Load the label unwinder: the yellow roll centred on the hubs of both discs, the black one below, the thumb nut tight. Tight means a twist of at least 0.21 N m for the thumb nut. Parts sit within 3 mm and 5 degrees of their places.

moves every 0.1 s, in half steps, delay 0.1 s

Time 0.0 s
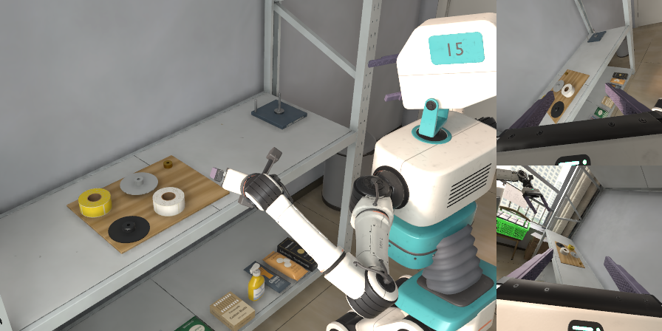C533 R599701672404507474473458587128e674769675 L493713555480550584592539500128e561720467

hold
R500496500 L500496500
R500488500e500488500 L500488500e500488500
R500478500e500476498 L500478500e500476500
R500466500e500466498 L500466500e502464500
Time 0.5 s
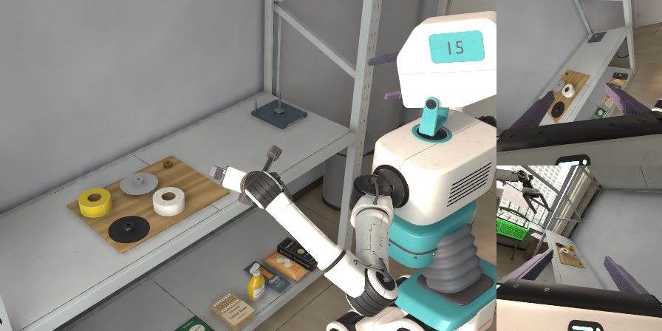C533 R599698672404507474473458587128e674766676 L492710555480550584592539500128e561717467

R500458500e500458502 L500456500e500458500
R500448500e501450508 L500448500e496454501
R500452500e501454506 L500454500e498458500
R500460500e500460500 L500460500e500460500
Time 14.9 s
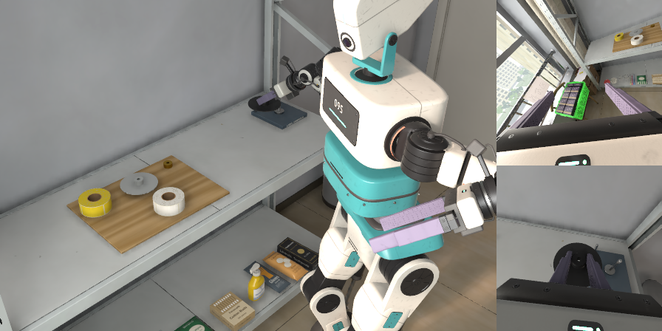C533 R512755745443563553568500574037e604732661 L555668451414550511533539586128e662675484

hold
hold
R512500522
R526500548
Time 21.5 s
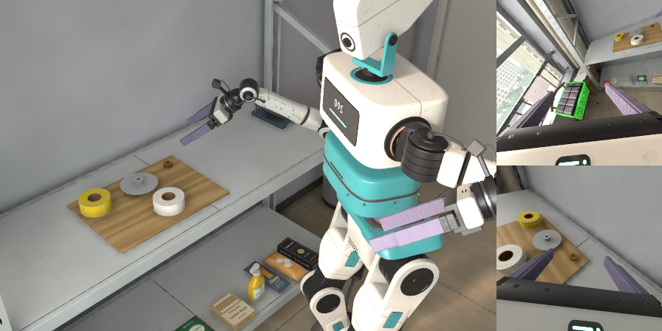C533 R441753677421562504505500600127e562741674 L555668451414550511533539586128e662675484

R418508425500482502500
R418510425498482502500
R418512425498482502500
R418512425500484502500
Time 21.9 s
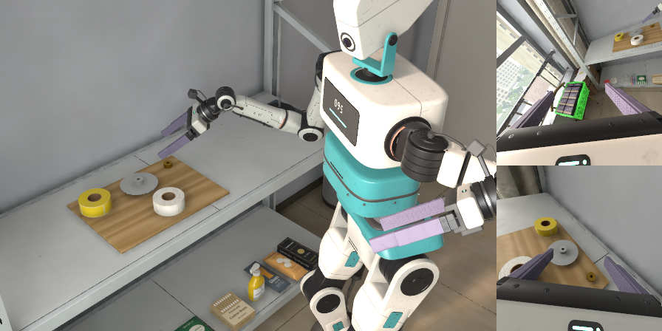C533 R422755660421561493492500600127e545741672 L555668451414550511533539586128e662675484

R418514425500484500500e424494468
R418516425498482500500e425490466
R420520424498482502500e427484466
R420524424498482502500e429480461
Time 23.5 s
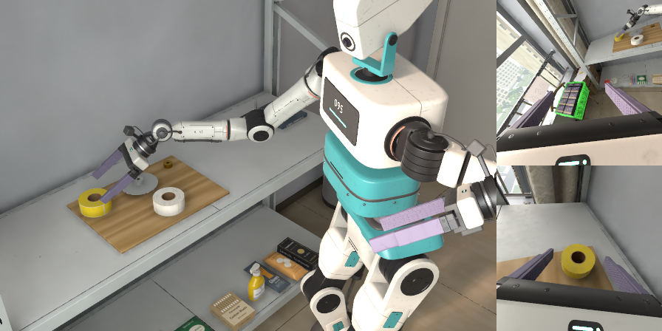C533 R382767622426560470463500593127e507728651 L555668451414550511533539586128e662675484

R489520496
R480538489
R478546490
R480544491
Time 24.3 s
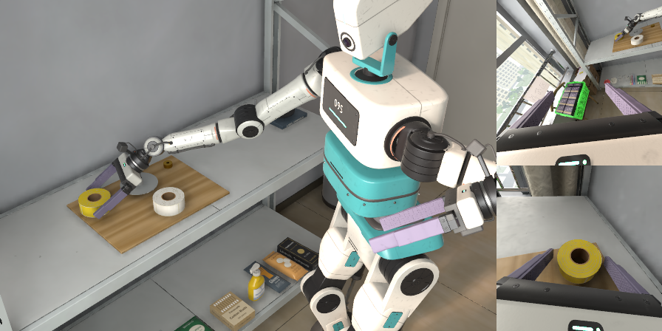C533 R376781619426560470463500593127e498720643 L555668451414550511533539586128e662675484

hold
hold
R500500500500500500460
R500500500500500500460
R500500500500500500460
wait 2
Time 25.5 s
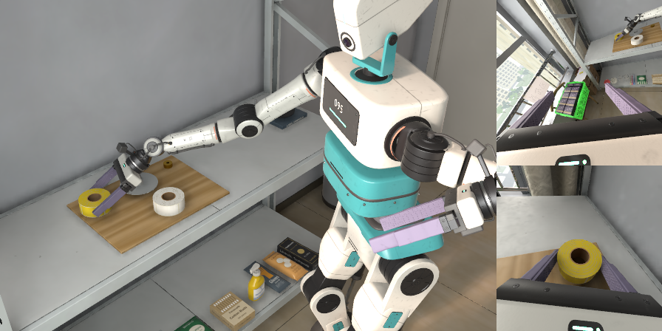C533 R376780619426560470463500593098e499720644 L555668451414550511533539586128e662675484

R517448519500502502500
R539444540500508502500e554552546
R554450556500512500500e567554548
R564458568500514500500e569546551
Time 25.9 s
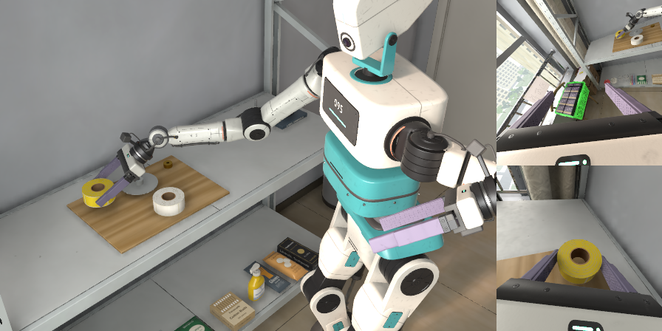C533 R382770625425560474467500594098e509730653 L555668451414550511533539586128e662675484

R572466575498516500500
R574470579498516502500
R574474579500516502500
R574480579500518500500
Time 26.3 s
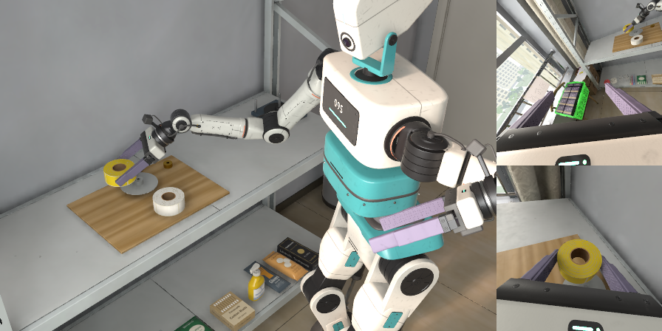C533 R398763642422560482478500598098e526737664 L555668451414550511533539586128e662675484

R574482581500518500500
R577484582500516500500e574514530
R577484582500516500500
R577488582500518500500
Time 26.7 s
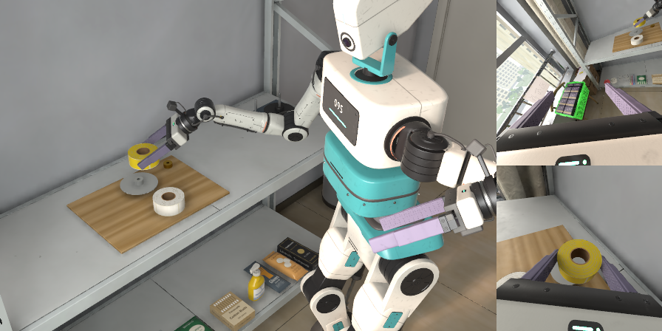C533 R415760660420560493491500600098e542740672 L555668451414550511533539586128e662675484

R577488582500518500500
R579490582500518500500
R577490582500518500500
R577492582500518500500
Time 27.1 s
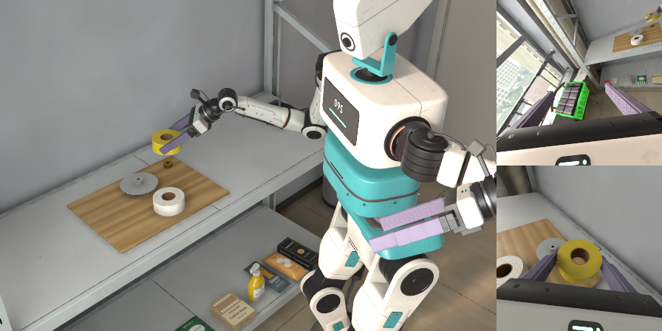C533 R432757677420560503504500600098e559740676 L555668451414550511533539586128e662675484

R579492582500518500500
R579492584500518500500
R579494584500516500500
R581496584502516500500
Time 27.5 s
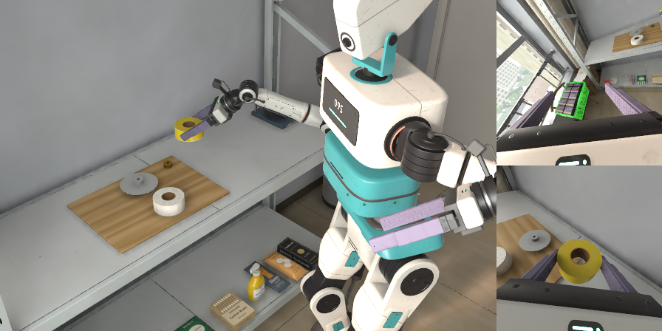C533 R449755695421560513517501598098e575738677 L555668451414550511533539586128e662675484

R581494582502518500500
R579494582500518500500
R579496582500518500500
R581496582500518500500
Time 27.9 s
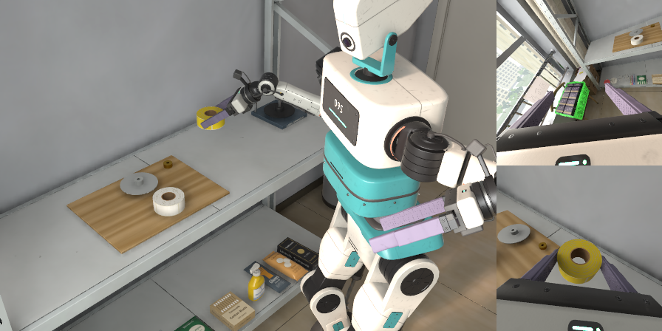C533 R467754713424560523530501596098e588734676 L555668451414550511533539586128e662675484

R580496580502518500500
R580498580502518500500
R580498580500518500500
R580498580500518500500
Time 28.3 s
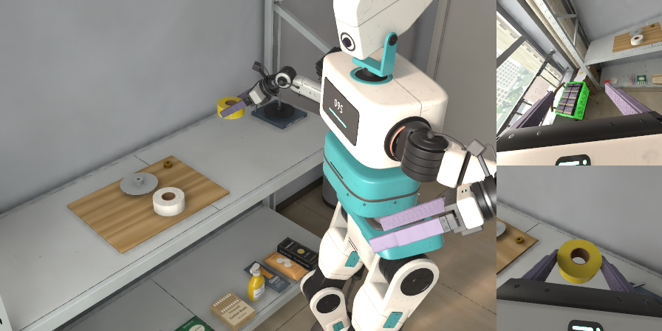C533 R484754731427560533542500591098e599730674 L555668451414550511533539586128e662675484

R580498580500518500500
R580500580500518500500
R580500580502518500500e527476502
R580500580502518500500
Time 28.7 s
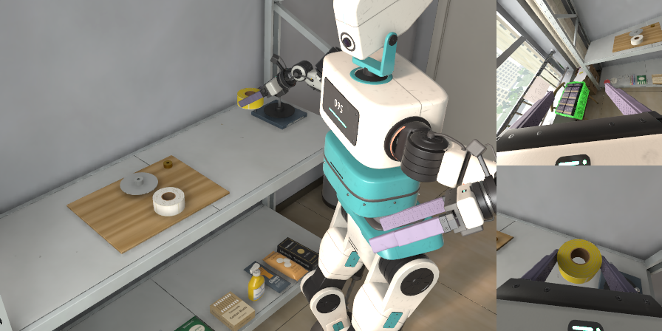C533 R502754749432560542554501584098e605725673 L555668451414550511533539586128e662675484

R580500580500518500500
R578500578500516500500
R573500571502516500500
R558502555502514500500
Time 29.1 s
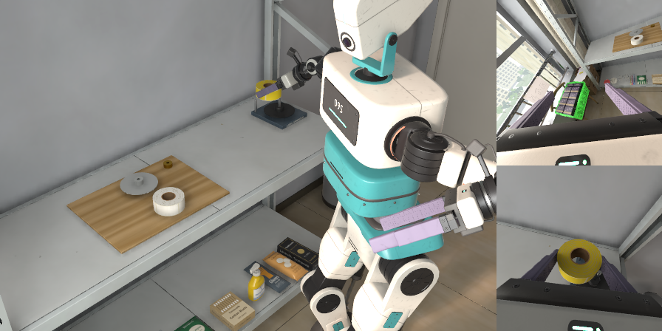C533 R519754767438560551564501577098e608721675 L555668451414550511533539586128e662675484

R541500538500510500500
R519498519
hold
hold
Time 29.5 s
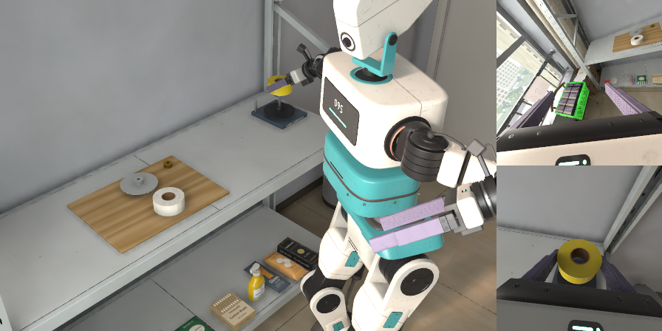C533 R527754774441560554568501573098e609720676 L555668451414550511533539586128e662675484

hold
hold
R502522498
R502546498
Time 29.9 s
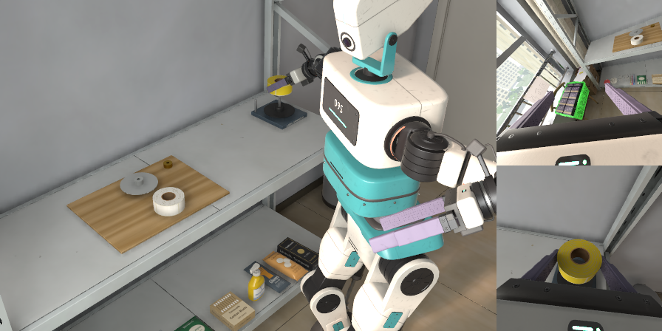C533 R526755774441560554568501573098e608720675 L555668451414550511533539586128e662675484

R502558500
R502558500
R500550500
R500540500502500500500
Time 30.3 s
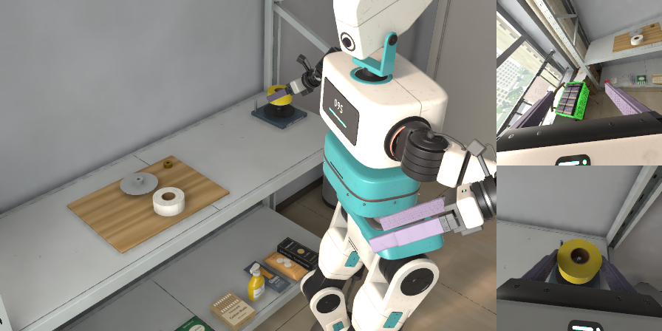C533 R527768774441560554568501573098e606724673 L555668451414550511533539586128e662675484

R500530500
R502524498
R502520500
R500516500
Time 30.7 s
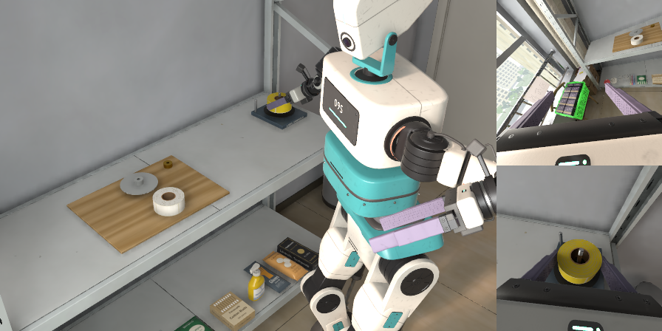C533 R527774774441560555568500573098e604726672 L555668451414550511533539586128e662675484

R500508500
hold
hold
R500502500500500500518
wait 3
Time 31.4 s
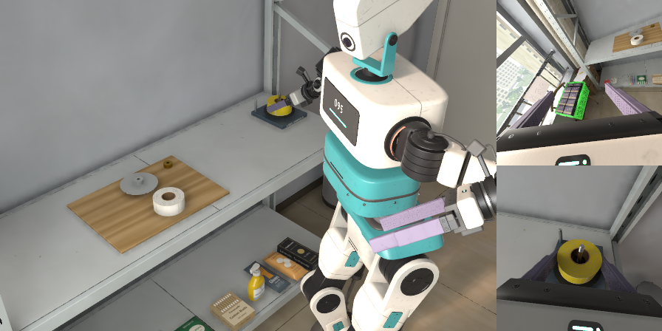C533 R527776774441560555568500573098e604727672 L555668451414550511533539586128e662675484

hold
hold
R507488493
R517466483
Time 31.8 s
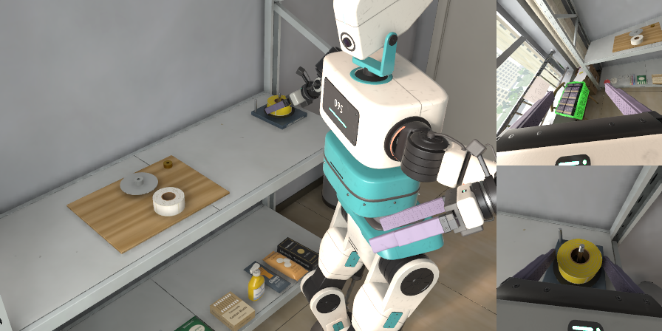C533 R527776774441560555568500573116e605726672 L555668451414550511533539586128e662675484

R514446465500496500500
R497436446500492500500
R472440432498488500500e526488475
R449454424498484500500e513498482
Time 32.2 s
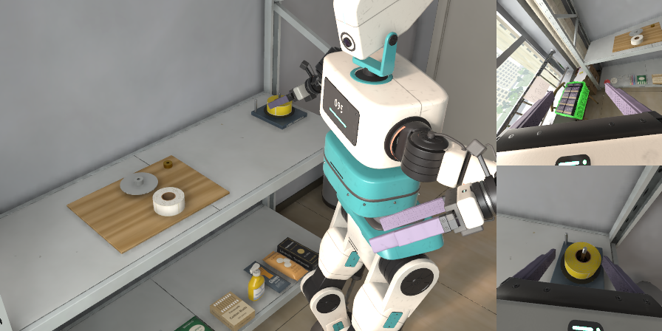C533 R528764764439560552565500576116e612723666 L555668451414550511533539586128e662675484

R434468422500482498500
R428478421500480498500
R424484420500480500500
R420488422500482500500
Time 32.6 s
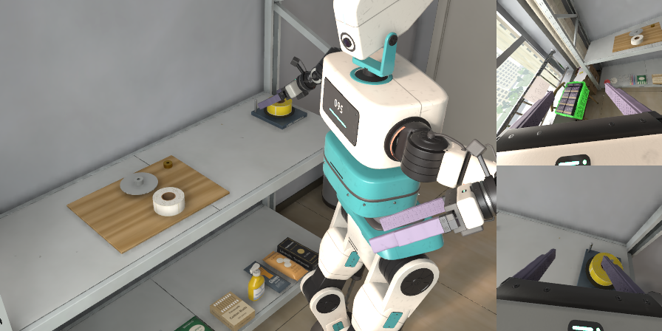C533 R513757747434561544555499584116e611724665 L555668451414550511533539586128e662675484

R420490422498482500500
R420492422498482500500
R420496422500482498500
R420498424500482498500
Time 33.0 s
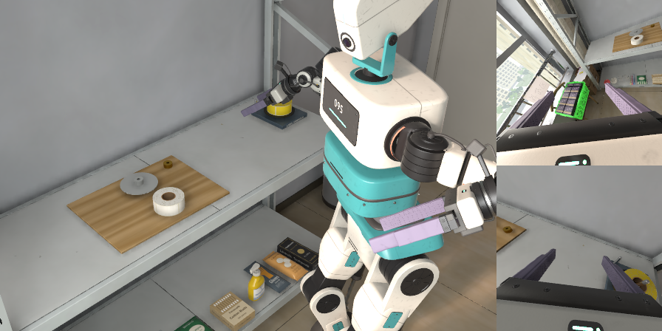C533 R496755729429561534543500590116e605729667 L555668451414550511533539586128e662675484

R420500424500482500500
R418500425500480500500
R418502425498480498500
R420504424498482498500
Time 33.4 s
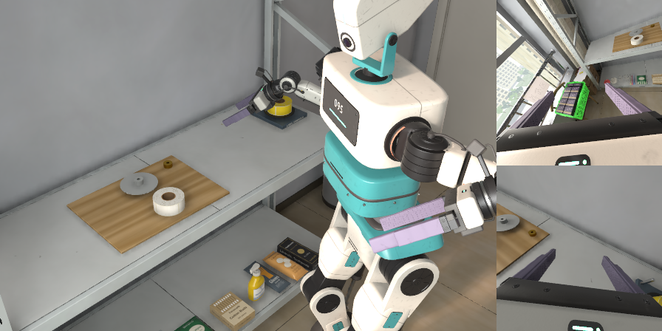C533 R478755712425562524530499595116e594734670 L555668451414550511533539586128e662675484

R421506426500482500500
R421506426500482500500
R421508426500482498500
R421510426500482498500
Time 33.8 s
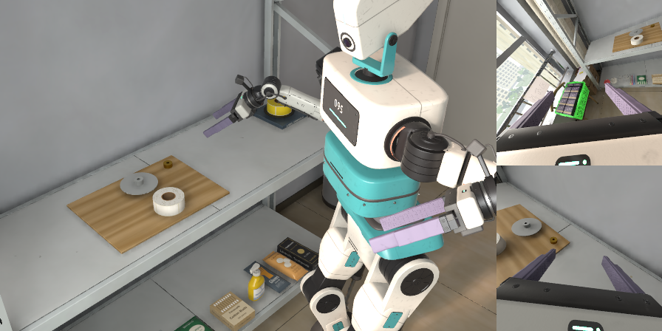C533 R460757696423562514517499599116e580739673 L555668451414550511533539586128e662675484

R423512426498482500500
R423512426498482500500
R421514426500482500500
R423518426500482498500
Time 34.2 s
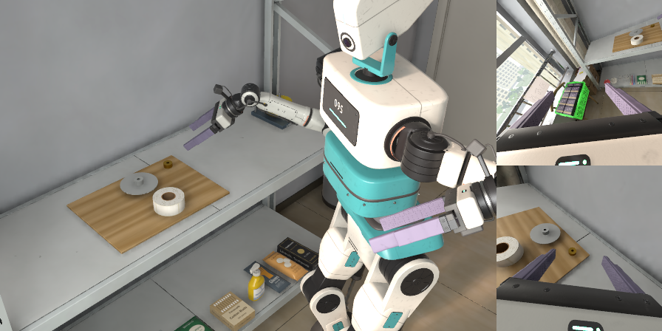C533 R443759679422563503503499600116e564742674 L555668451414550511533539586128e662675484

R425520426498482498500
R425522426498482500500
R425526428500482500500
R427528429500484500500
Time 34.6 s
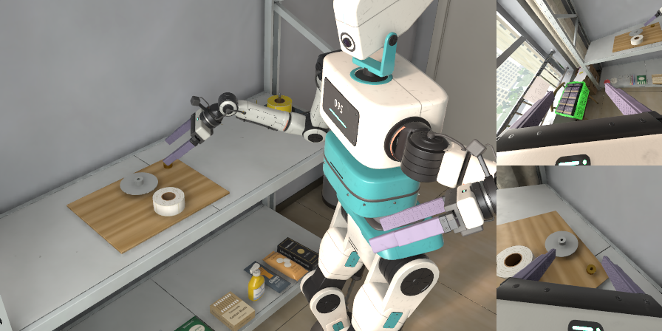C533 R426764662423564492490500599116e547742671 L555668451414550511533539586128e662675484

R441526439500486500500
R458522454498488500500
R473516472498492500500
R488508488
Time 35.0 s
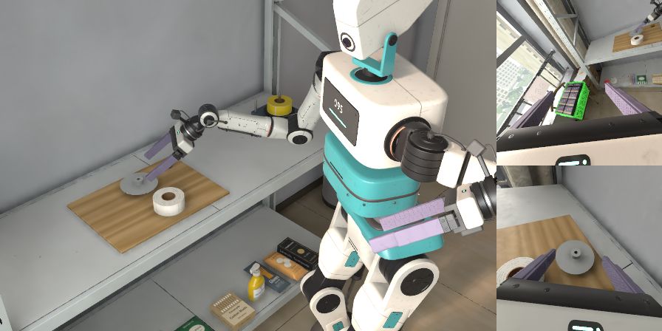C533 R414769650425564485480500598116e538741668 L555668451414550511533539586128e662675484

R497502494
hold
hold
hold
R488514498500500500460
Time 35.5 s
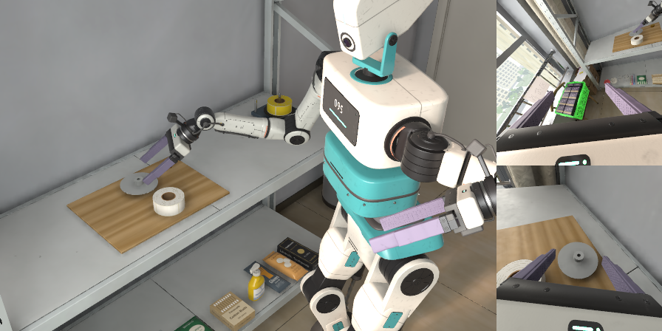C533 R413770649425564484479500598116e537741667 L555668451414550511533539586128e662675484

R477526494500500500460
R475528494500500500460
R479524495
R483522495
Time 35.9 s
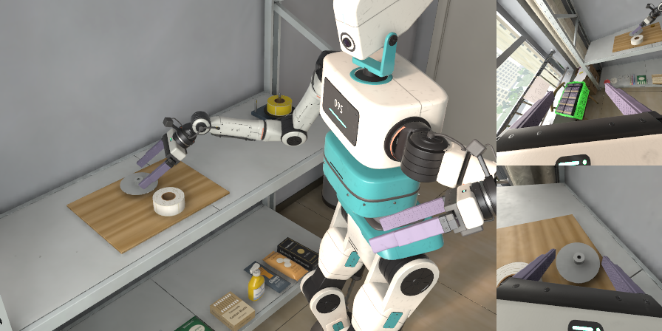C533 R408775648425564484479500598113e533741665 L555668451414550511533539586128e662675484

R485518496500500500460
R492510499500500500478
hold
hold
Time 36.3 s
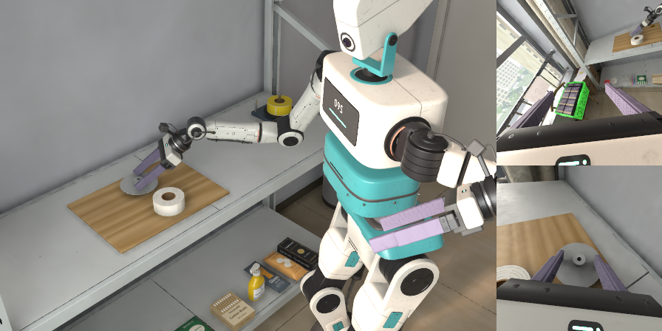C533 R406778648425564484479500598076e531740664 L555668451414550511533539586128e662675484

hold
hold
hold
R500500500500500500460
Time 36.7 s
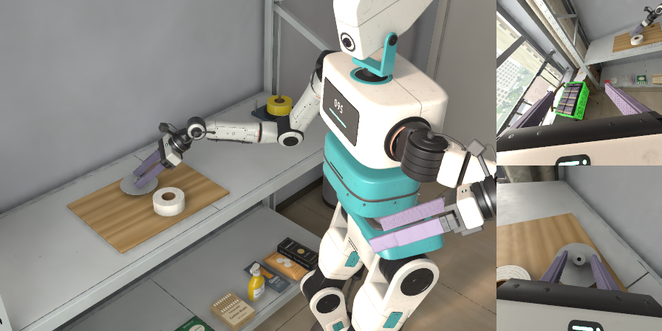C533 R406778648425564484479500598058e531740664 L555668451414550511533539586128e662675484

R500500500500500500460
R500500500500500500463
hold
R502488500
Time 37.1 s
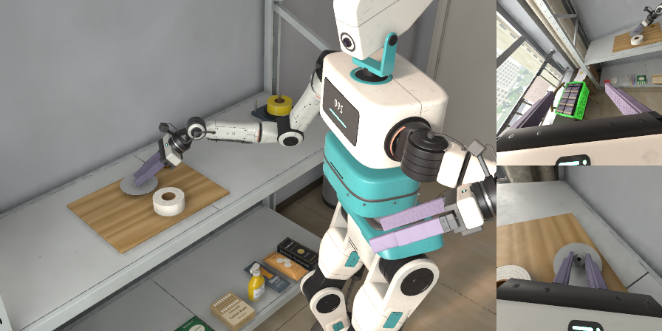C533 R406778648425564484479500598029e531740664 L555668451414550511533539586128e662675484

R505466503
R517448519500504500500
R540442542500508500500
R557446561500512500500e549504528
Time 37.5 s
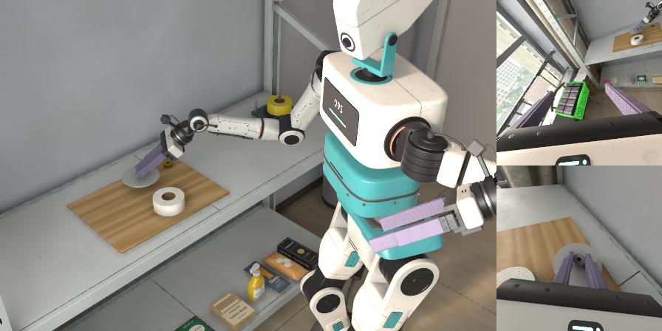C533 R411768652424564486482500598029e535740668 L555668451414550511533539586128e662675484

R567456570500516500500
R570466575500518500500
R572472577500518500500
R574476579500518500500
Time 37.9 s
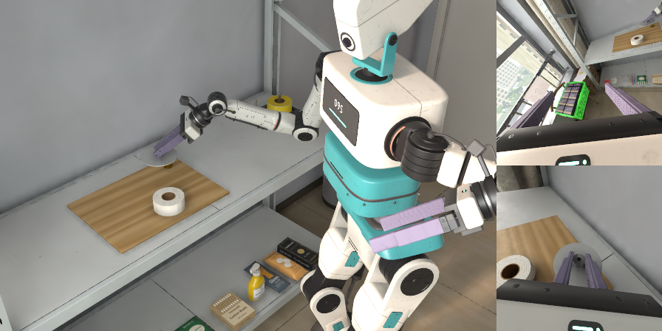C533 R426760668423564496495500600029e549741674 L555668451414550511533539586128e662675484

R574480581500518500500
R576484580500518500500
R576486580500518500500
R576488580500518500500
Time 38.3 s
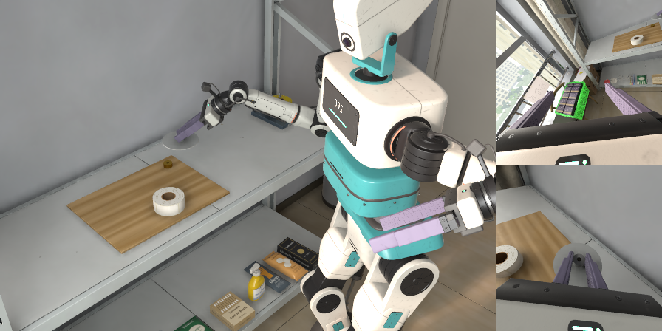C533 R442756686423564506508500600029e564740677 L555668451414550511533539586128e662675484

R576488580500518498500
R576490580500518498500
R576490580502518500500
R576492580502520500500
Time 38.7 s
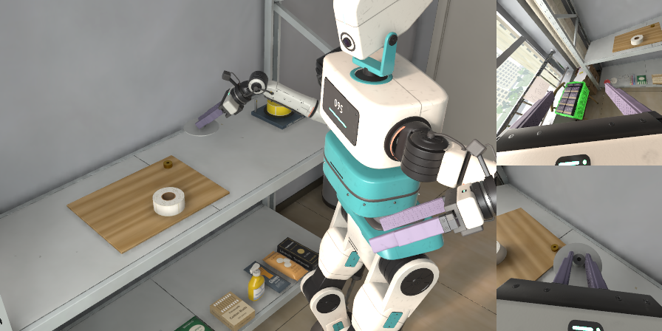C533 R459753704425564516521500598029e578737677 L555668451414550511533539586128e662675484

R576492580500518500500
R578494580500518500500
R578496580500518500500
R576496578500518500500
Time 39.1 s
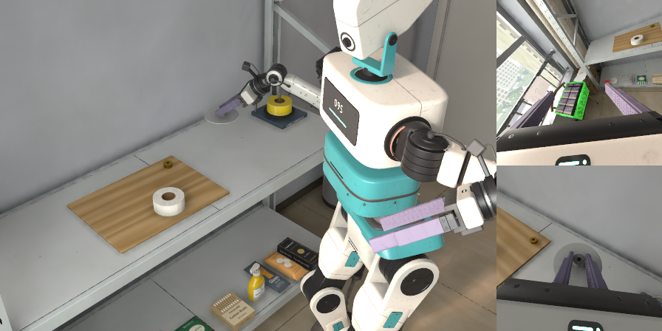C533 R476752722428564526534501594029e590734675 L555668451414550511533539586128e662675484

R576496578500518500500
R578496578502518500500
R580500580502518500500
R578498580500518500500
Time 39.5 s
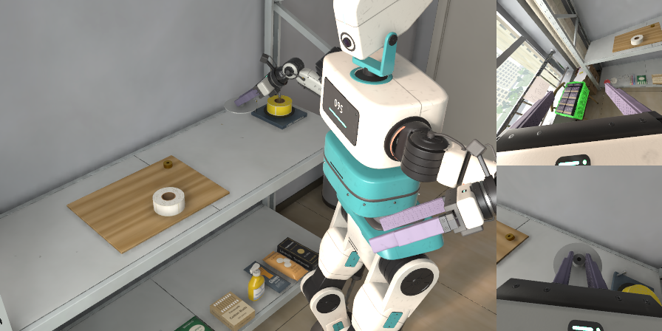C533 R494751739432564536547500588029e598730673 L555668451414550511533539586128e662675484

R578500578500518500500
R578500578500518500500
R578500580500518500500
R578500578502518500500
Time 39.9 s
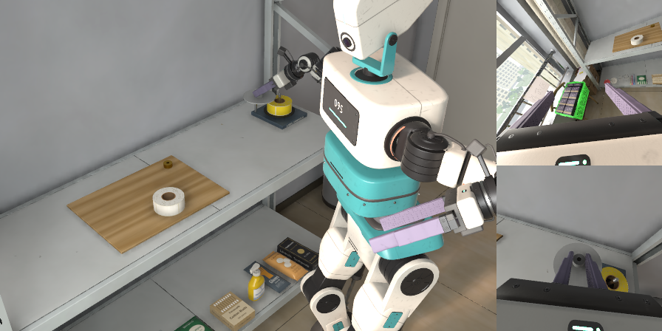C533 R511751757437564544558501581029e603727674 L555668451414550511533539586128e662675484

R576502576502518500500e505492505
R566502566500516498500e501494508
R549502551500512500500
R532502531502508500500
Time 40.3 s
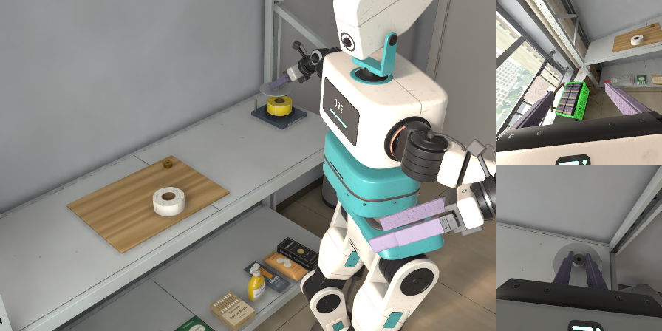C533 R525752772442564551567501575029e604725676 L555668451414550511533539586128e662675484

R514500514
hold
hold
hold
R500510498
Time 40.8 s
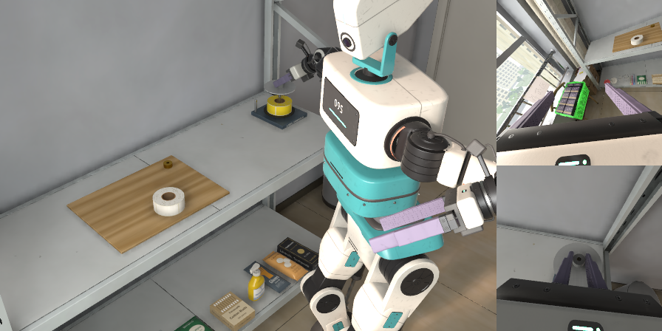C533 R527752773443564552568500573029e604724676 L555668451414550511533539586128e662675484

R502520498
R502522500
R500520500
R498522498
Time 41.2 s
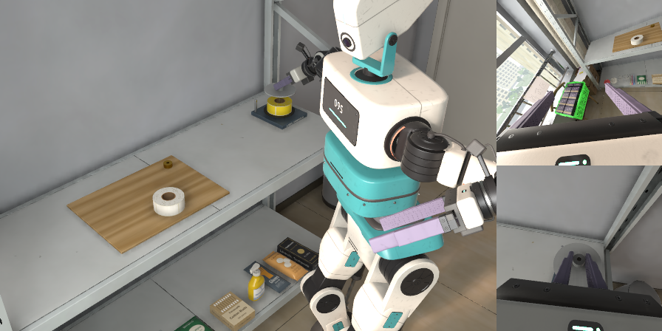C533 R527756773443564552568500574029e603726674 L555668451414550511533539586128e662675484

R500526500
R500518500
hold
hold
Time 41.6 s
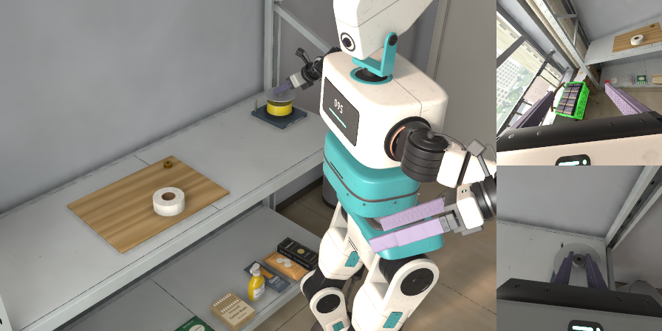C533 R527760773443564552568500574029e602727674 L555668451414550511533539586128e662675484

hold
R500508500
R500518498
R500524500
R500522500
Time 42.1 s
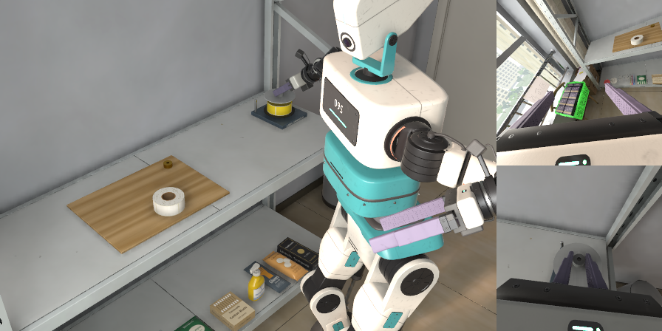C533 R527762773443564552568500573029e602728673 L555668451414550511533539586128e662675484

R502518498
R502514498
hold
hold
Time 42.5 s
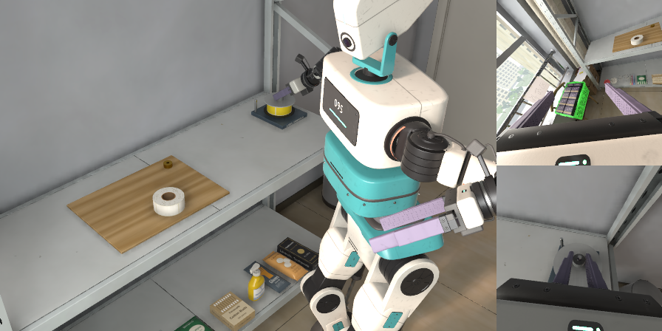C533 R527766773443563552568500573029e601729672 L555668451414550511533539586128e662675484

hold
R500500500498500500531
hold
hold
hold
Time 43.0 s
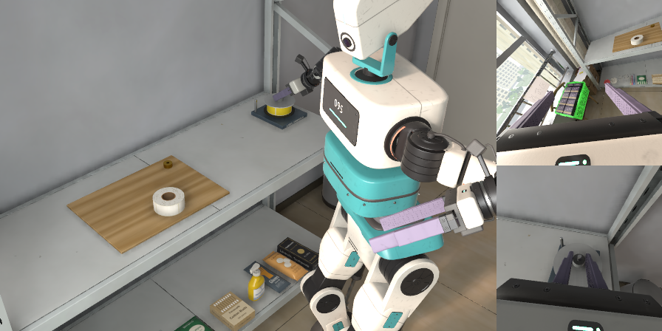C533 R527766773443564552568501573050e601729673 L555668451414550511533539586128e662675484

R500500500
hold
R502490489
R506470475
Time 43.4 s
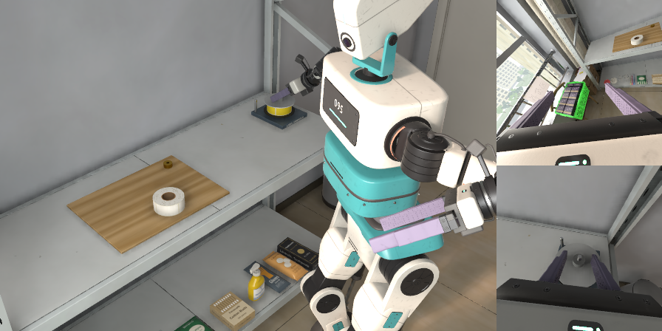C533 R527765772443564552568501573060e602728672 L555668451414550511533539586128e662675484

R490462453500496500500
R458472430500490500500
R432486420500484500500
R421494418500480500500e489516486
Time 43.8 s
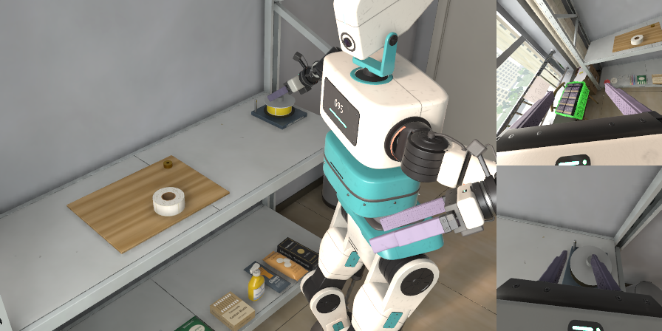C533 R519759759440564548563500578060e605729667 L555668451414550511533539586128e662675484

R418500421500476498500e483516493
R416504421500476498500e480514499
R414506423500478500500
R414508423498478500500
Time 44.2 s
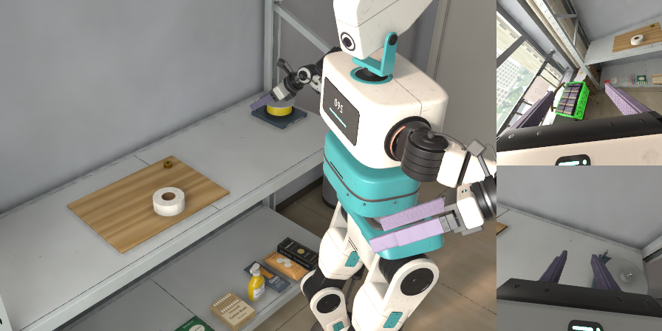C533 R501760741433564538549499587060e600733666 L555668451414550511533539586128e662675484

R414510425498476500500
R414512425500476500500
R414512425500478500500
R416512425500478500500
